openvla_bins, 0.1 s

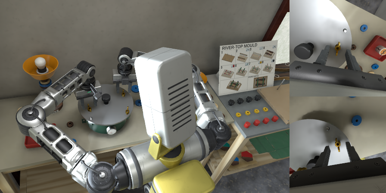R -106 -32 1197, -10 70 71, 98 -5 19, 46. L -257 39 1106, -10 70 71, -90 24 -37, 46. Base. Camera 1769, 11 -70 -71

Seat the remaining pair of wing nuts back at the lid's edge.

127 132 132 128 127 127 107 128 131 131 128 128 128 108 128 128 128
